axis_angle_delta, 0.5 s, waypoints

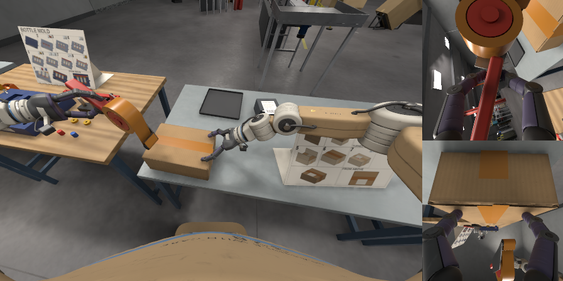R 432 16 117, 16 74 -66, -98 21 0, 104, tips 0 -61 146, 0 60 146. L 467 356 308, 49 -85 -20, 6 26 -96, 16, tips 0 18 146, 0 -15 145. Base. Head 0 52. Camera 96 2 590, 61 0 -79, 0 -100 0

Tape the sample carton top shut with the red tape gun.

right position: -0.1 -0.1 -0.9; rotation: -0.94 -0.01 -0.34 1.0; gripper: 10.8; thumb: 0.0 -0.2 0.0; index: 0.0 0.1 0.0
left position: -0.1 -0.1 0.0; rotation: -0.90 0.45 0.02 0.5; gripper: 0.1; thumb: 0.0 -3.0 -1.5; index: 0.0 4.1 -2.9
base: 0.0 0.0 0.0
head: -0.2 0.1
